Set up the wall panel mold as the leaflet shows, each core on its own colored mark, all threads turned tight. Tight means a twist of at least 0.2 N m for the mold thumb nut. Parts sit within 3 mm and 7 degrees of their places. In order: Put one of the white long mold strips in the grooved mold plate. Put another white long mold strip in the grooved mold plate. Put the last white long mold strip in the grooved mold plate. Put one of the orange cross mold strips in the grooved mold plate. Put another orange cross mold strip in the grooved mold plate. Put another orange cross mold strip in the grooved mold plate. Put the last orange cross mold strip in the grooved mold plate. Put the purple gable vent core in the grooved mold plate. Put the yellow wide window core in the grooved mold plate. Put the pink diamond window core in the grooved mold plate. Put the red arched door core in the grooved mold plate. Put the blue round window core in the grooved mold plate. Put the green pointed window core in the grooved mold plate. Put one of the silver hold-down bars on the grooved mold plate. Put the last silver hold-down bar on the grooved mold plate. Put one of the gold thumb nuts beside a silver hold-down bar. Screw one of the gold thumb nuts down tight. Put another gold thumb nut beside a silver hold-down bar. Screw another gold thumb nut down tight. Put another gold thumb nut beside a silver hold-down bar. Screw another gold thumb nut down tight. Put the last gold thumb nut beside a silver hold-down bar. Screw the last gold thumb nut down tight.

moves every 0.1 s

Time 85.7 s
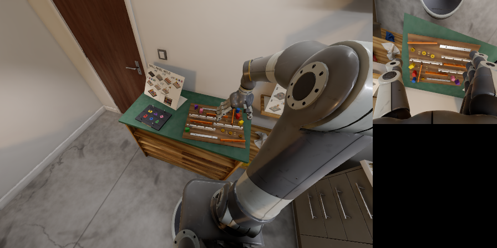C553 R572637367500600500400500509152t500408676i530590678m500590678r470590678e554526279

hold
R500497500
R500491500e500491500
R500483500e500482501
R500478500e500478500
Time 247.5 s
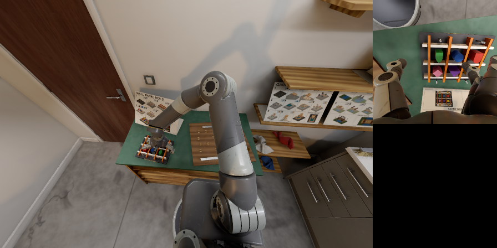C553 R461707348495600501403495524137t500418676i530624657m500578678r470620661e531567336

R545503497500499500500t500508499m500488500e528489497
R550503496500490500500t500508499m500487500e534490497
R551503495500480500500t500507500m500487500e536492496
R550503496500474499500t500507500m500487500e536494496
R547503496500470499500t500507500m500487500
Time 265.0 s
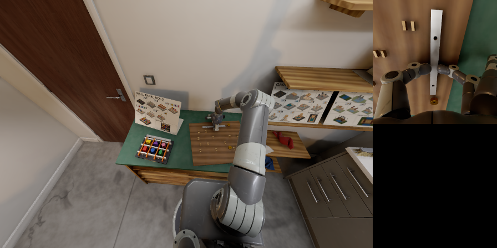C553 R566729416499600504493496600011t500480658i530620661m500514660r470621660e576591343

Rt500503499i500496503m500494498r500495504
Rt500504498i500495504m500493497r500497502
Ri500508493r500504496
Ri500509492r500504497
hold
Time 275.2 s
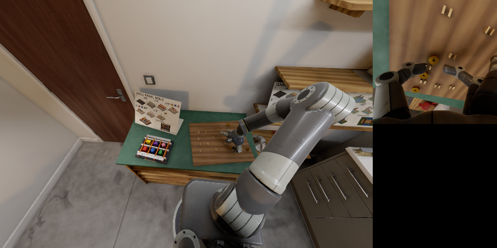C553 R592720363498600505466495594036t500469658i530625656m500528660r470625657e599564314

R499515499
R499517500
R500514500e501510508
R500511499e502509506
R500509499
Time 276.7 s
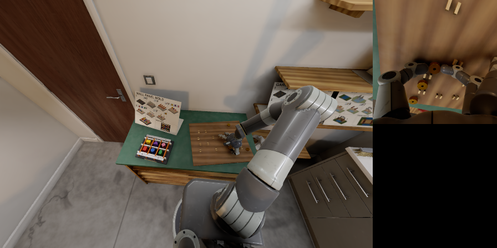C553 R591730363498600504466495594025t500474658i530625656m500522660r470625657e600571320

Rt500500499i500499501m500496498r500499501
Rt500506496i500496504m500488493r500496504
R500501500t500511494i500493506m500480488r500493506
Rt500513493i500493506m500479488r500492507
Ri500505496r500505496
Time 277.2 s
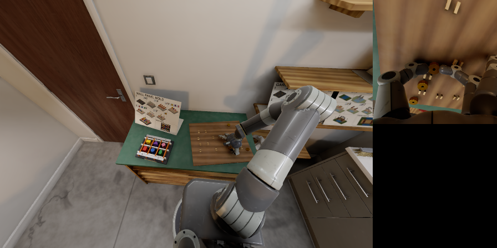C553 R591731363498600504467495594021t500475657i530619661m500519658r470618663e599571320

Rr500505496
hold
Rr500505496
Ri500502498
hold
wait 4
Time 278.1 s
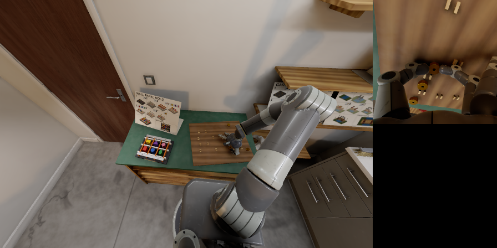C553 R591731363498600504467495594020t500475656i530626656m500519659r470625657e599571320

R500494500
R500488500
R498483500500499500500
R494480500
R479480503
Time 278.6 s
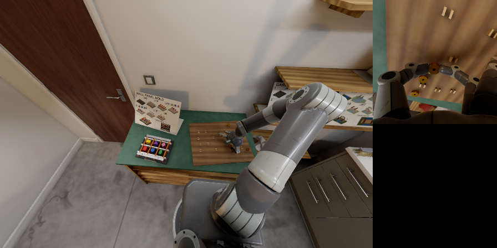C553 R589722363498600504466495594020t500475656i530626656m500519658r470625657e599566317

R461483506
R451489507500496500500
R448495507500491500500
R448498506500483500500e476500515
R449499507500476500500
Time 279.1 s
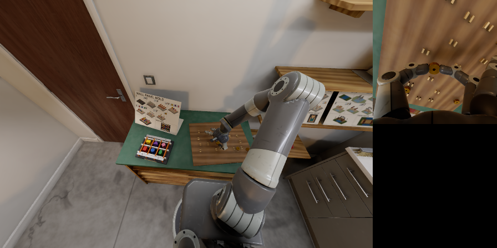C553 R562718367497600504448495585020t500475656i530626656m500519658r470625657e584561323

R449499507500472501500
R451499506500469501500
R454499506500468500500
R456499507500468500500
R458499506500468500500
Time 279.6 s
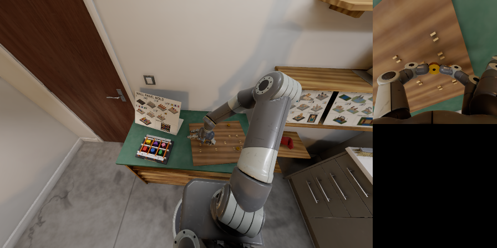C553 R536718370495600501409495541020t500475656i530626656m500519658r470625657e576565330

R461499505500468501500
R461499505500468501500
R462499505500468500500
R462499505500468500500e488514512
R463499506501468500500e488515512
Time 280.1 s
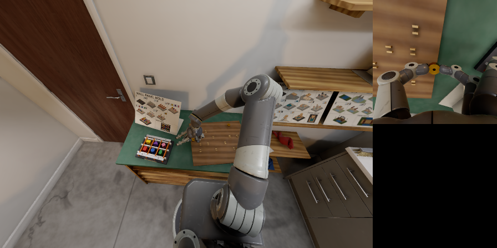C553 R515717373495600498402495479020t500475656i530626656m500519658r470625657e569571336

R464499505500469500500
R463499505500469501500
R462500505500468501500
R462499505501468500500
R462499505501468500500
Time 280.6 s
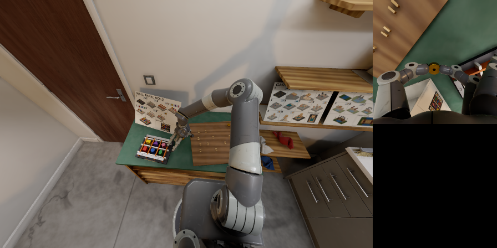C553 R494717376497600496433495426020t500475656i530626656m500519658r470625657e559579343

R461499505500468500500
R460499506500468500500
R458499506501468500500
R455499505501468500500e469518507
R452498506501468500500
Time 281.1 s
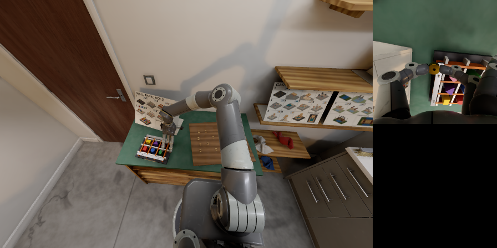C553 R470717379500600495489495401020t500475656i530626656m500519658r470625657e544588347

R450499507500470500500
R448499507500473500500
R448499506501479500500
R449499506501485500500
R454499506501493501500
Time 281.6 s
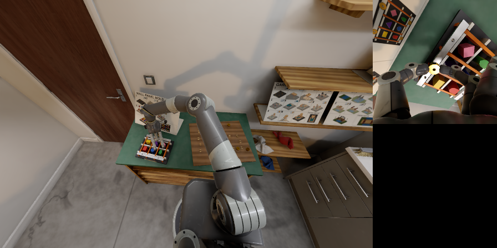C553 R442716383503600495530494405020t500475656i530626656m500519658r470625657e520598347

R460499506501498501500e468520494
R471499504
R482499502
R492499501
hold
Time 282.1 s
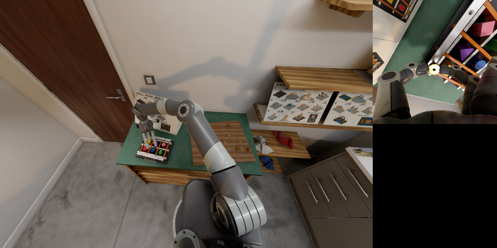C553 R430716384502600495530495405020t500475656i530626656m500519658r470625657e508605344

R501500501
hold
R500500500
R501504500
R502508500
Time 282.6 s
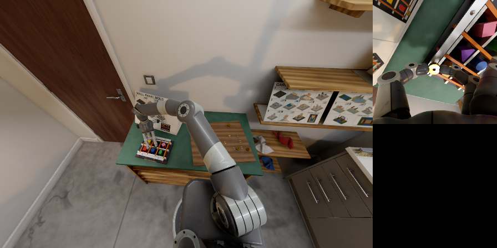C553 R431717384502600496530495405020t500475656i530626656m500519658r470625657e508606344

R502508500
R501505500
R500503500
R499502500
R499502500
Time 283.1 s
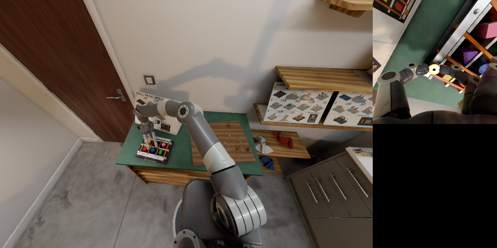C553 R431720384502600496530495405020t500475656i530626656m500519658r470625657e508608344

R500502500
hold
hold
R500501500499522500500e493492496
R500500499499544500500e484480490
R500500499500552500500e478475486
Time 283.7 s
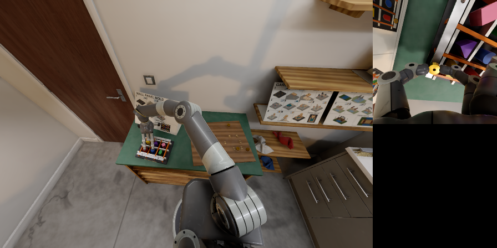C553 R431720384500600495498495400020t500476656i530626656m500519659r470625657e504604342

R500500499500554500500e475476483
R500500500500554500500e473478479
R500500500500554500500e472481477
R500500500500553500500
R499500501500552500500
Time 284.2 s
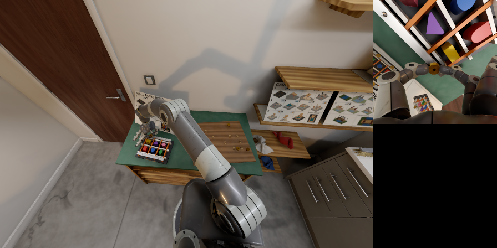C553 R431720385496600497413495452020t500476656i530626656m500519659r470625657e492593332

R500500501500551500500e486493487
R500500501500551500500
R500500501500551500500
R500500501500551500500
R500500501500552500500
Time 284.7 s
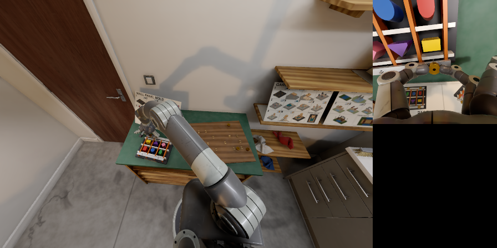C553 R430720385495600501412495548020t500476656i530626656m500519659r470625657e484590325

R500500501500552500500
R500500501500539500500
R500500500500517500500
hold
hold
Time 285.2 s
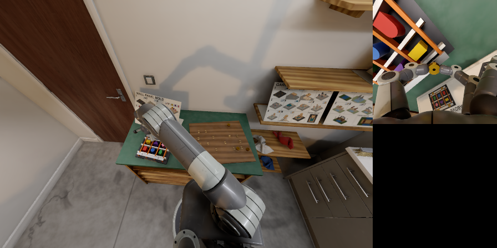C553 R430720385497600504451495587020t500475656i530626656m500519659r470625657e479590320

R500494500t500508496i500501499m500485493r500502498
R501489500501496500500t500502499m500495498r500501499
R500490500501479500500t500499499i500501500m500500499r500500501
R500493499500460500500t500498499i500501500m500502499r500500501
R501499500500452500500t500497500r500501500
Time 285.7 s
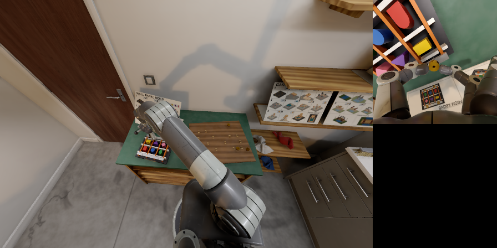C553 R430717385495600504426494567021t500475656i530626656m500519659r470624657e482587322

R501501500500451500500t500498501i500500501m500504501
R500500499500452500500m500504501
R500500499500452500500t500500501
R500501500499452500500t500500501
R500501500499452500500i500500501r500503497
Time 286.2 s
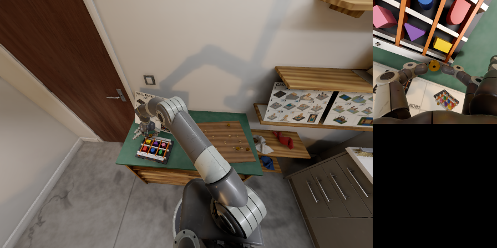C553 R430717385494600498402494479028t500473657i530625656m500524660r470622659e491589330

R501500500500452500500e507508508
R501499500500452500500r500504497
R500500499500452500500
R500501500500452500500r500502498
R500500500500452500500
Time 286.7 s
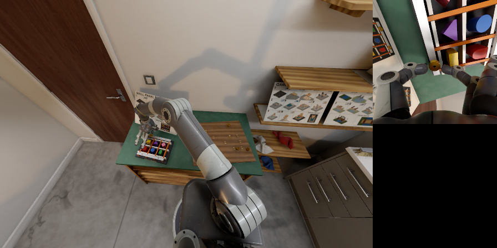C553 R430717384498600494459494409028t500472657i530624658m500524660r470625657e494594334

R501500500500455500500
R501500499500473500500
R500500500500492500500
R500499500500499500500
hold
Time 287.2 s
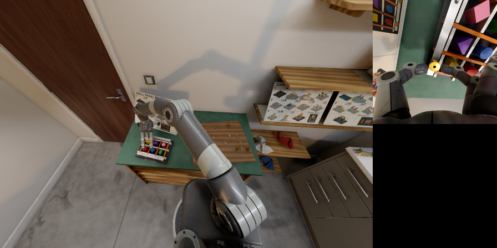C553 R431717384501600494502494400028t500472657i530624658m500524660r470625657e495596335

hold
R500503500t500504500m500496500
R500505500t500505500
Rm500496500
R500500500500499500500t500499500m500500501
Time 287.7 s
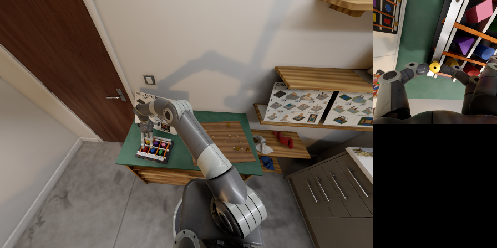C553 R431718385501600494502494400022t500476658i530624658m500522660r470625657e495597336

R501500500500500500500t500503498i500499501m500492496r500497503
R500501500500502500500t500509495i500496504m500483491r500493506
Rt500513493i500492507m500478487r500493506
Rt500511495i500491507m500482491r500492506
Rt500513494i500492506m500480490r500492506
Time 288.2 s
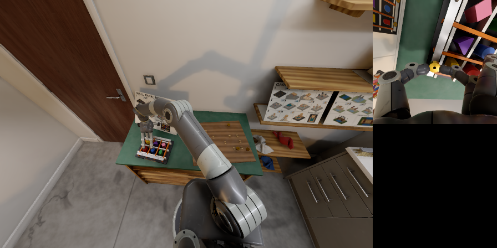C553 R431718385500600494500494400020t500477657i530615665m500520659r470616664e495597336

Ri500493505m500479490r500492506
Rt500513494i500508493m500478489r500508493
Ri500510492
Ri500511491
Rt500513493i500508493r500508493
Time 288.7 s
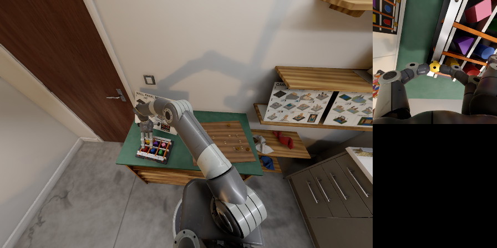C553 R431718385500600494500494400019t500477657i530623659m500520659r470622659e495597336

Rr500504496
Rr500503498
hold
hold
hold
hold
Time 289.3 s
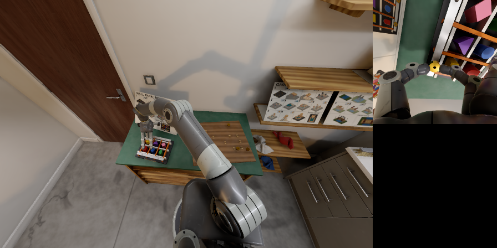C553 R431718385500600494500494400019t500477657i530626655m500520659r470626656e495597336

R500501500500521500500
R500501500500542500500
R500501500500549500500
R500501500500549500500
R500501500500549500500
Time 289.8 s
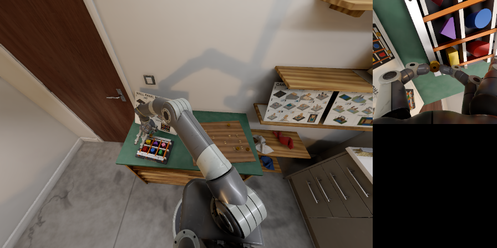C553 R430718385496600495436494423019t500477657i530626655m500520659r470626656e494593334

R500501500500548500500
R500501500500548500500
R500501500500548500500e486493488
R500501500499548500500
R500501500500549500500
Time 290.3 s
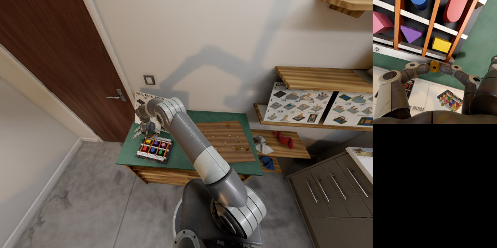C553 R430718385494600500400494506019t500477657i530626655m500520659r470626656e488589328

R500501500500549500500
R500501500500548500500
R500501500500548500500
R500501500500545500500
R500501501500527500500
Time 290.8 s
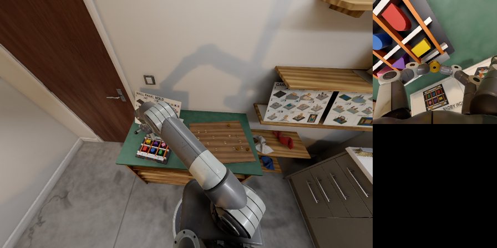C553 R431718385496600504445494584019t500477657i530626655m500520659r470626656e480588320

R500501501500508500500
hold
hold
R500498500t500507497m500488495
R500497500500496500500t500499500m500499500
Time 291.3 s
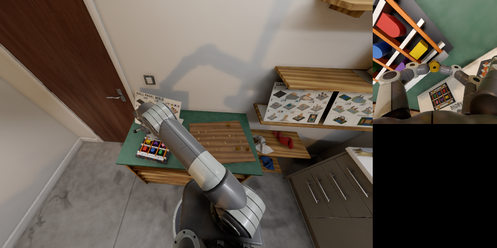C553 R431718385496600505452494587019t500477658i530626655m500519660r470626656e480588320

R500497500500479500500t500498500m500501500
R500498500500460500500t500497500m500503500
R500499500500452500500t500496500m500504500
R500500500500451500500t500497500m500504500
R500500500500452500500i500499501m500503500r500499501
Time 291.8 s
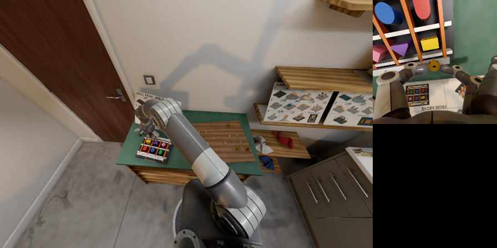C553 R430717385494600502407494536026t500473658i530626655m500523660r470626656e486587326

R500500500500452500500m500502500
R500500500500452500500
R500500499500452500500i500499501e508507509
R500500499500452500500
R500500500500452500500
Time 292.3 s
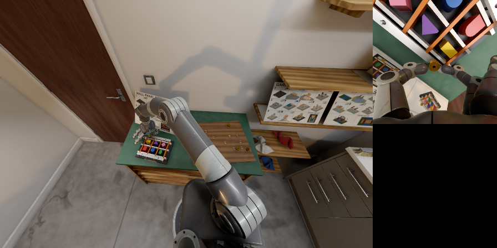C553 R430717385495600497416494446029t500472658i530625656m500525660r470625657e492591332

R501500500500452500500t500501500
R501500500500452500500
R500499500500452500500
R501500500500455499500
R500501500500473499500
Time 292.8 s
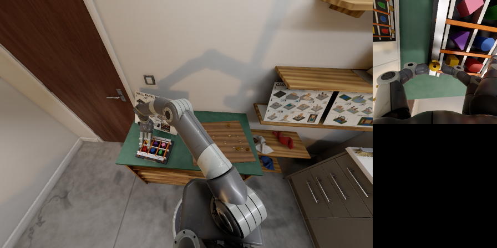C553 R431717385500600494493494400028t500473657i530625657m500525660r470625657e495595335

R500500500500492500500
hold
hold
R500503500500500500500t500505500m500495500
R500505500
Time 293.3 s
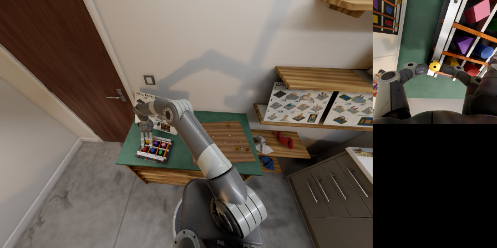C553 R431718385501600494500494400027t500474657i530625657m500524660r470625657e495596336

Rm500495500
R500501500500499500500t500499500m500499500
R500501499500500500500t500503498i500496503m500491496r500498502
R500501499500502500500t500509495i500493506m500483490r500494505
Rt500513493i500493506m500478487r500491508
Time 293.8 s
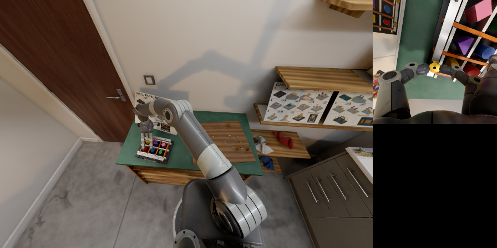C553 R431718384501600494499494400020t500476657i530621659m500520659r470623659e495597336

Ri500492506r500492507
Rt500514493i500492506m500478488r500492506
Ri500492506r500492506
Ri500509493r500505496
Ri500512490r500505496
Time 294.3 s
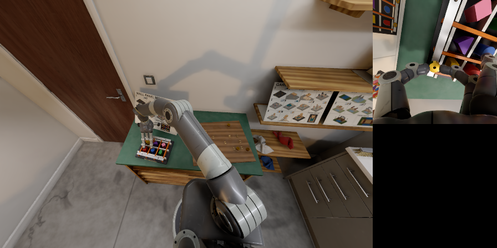C553 R431718384501600495499495400020t500477657i530613666m500520659r470611669e495597336

Ri500511491m500478488
Ri500507494r500505496
Rr500509493
Rr500509492
hold
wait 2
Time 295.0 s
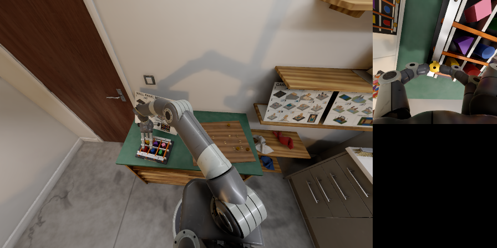C553 R431718384501600495499495400020t500477657i530626655m500520659r470621660e495597336

hold
R500501500500521500500
R500501500499542500500
R500501500499549500500
R500501500500549500500
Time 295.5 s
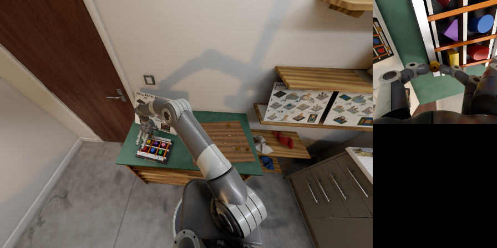C553 R430718384497600495443494418020t500477657i530626655m500520659r470621660e494595334

R500501500500549500500
R500501500500549500500
R500501500500549500500
R500501500500549500500e488492488
R500501500500548500500
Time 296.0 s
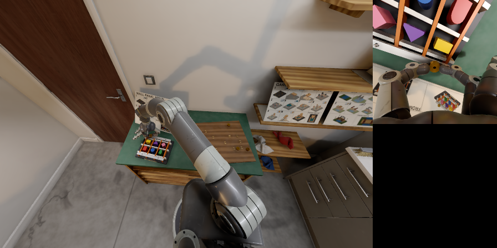C553 R430719385494600499400494499020t500477657i530626655m500520659r470621660e490590330

R500501500500548500500
R500500500500548500500
R500500500500548500500
R500501500500548500500
R500500500500545500500
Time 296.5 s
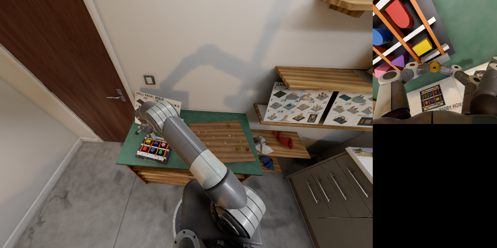C553 R431719385496600504439495579019t500477657i530626655m500520659r470621660e482588322

R500500500501528500500
hold
hold
hold
R500498501t500507497m500488495r500503498
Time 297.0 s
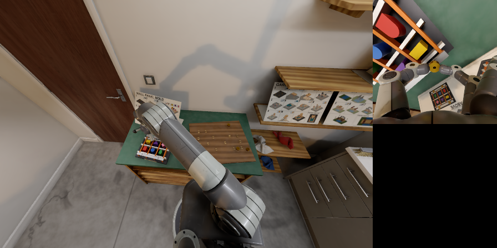C553 R431718385497600505453494588019t500477657i530626655m500520659r470621660e479588320

R500496501500496500500t500501500m500499500r500501500
R500496500500479500500t500498500m500501500
R500498500500461500500t500497500m500504500r500499501e512498511
R500500501500453500500t500496500m500504500
R500500500499451500500m500504500r500501499
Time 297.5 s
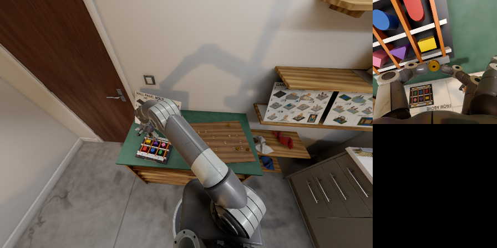C553 R430718385495600503411494546026t500474658i530626655m500523660r470621660e484587324

R500500499499452500500i500499501m500503500r500502498
R500500500500452500500r500503497
R500500500500452500500
R500500500500452500500i500499501r500505496
R501500499500452500500
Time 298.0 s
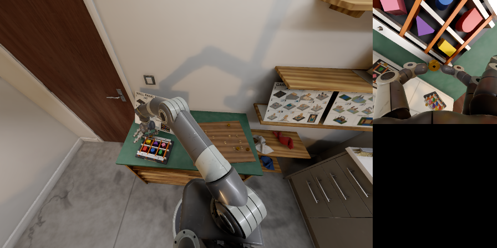C553 R430718385495600497411495455029t500472658i530625656m500525660r470623659e492590331

R501500500500452500500
R500500500499452500500t500501500r500501499
R500501500499452500500
R500500500500452500500
R501500499500455500500
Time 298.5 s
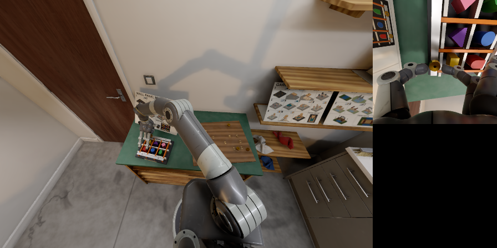C553 R430718384500600494483494402028t500473658i530625657m500525660r470625657e495595335

R500499499500473500500
R500500500500492500500
R500500500500499500500
hold
hold
R500502500t500504500m500496500
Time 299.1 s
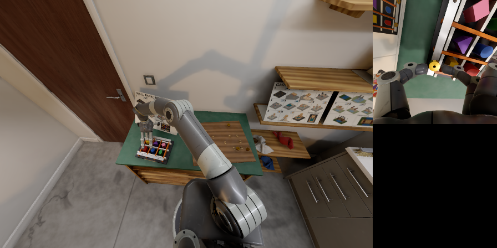C553 R431717384501600494499494400028t500473658i530625657m500525660r470625657e496596336

R500505500t500505500m500495500
hold
R501501500500499500500t500498500m500495500
R501500499500500500500t500503498i500498502m500492496r500497502
R500501500500502500500t500508495i500495505m500484491r500494505
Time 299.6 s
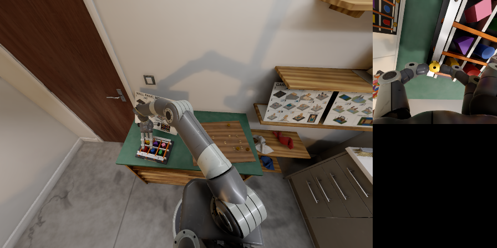C553 R431719384501600494499494400022t500475658i530625657m500520660r470624658e495597336

R500501501500502500500t500514493i500491508m500479487r500493506
Rt500512495i500491507m500483491r500492506
Rt500513494i500492506m500481490r500492506
Rt500513494i500492506m500480490r500492506
Ri500509493m500479489r500508493
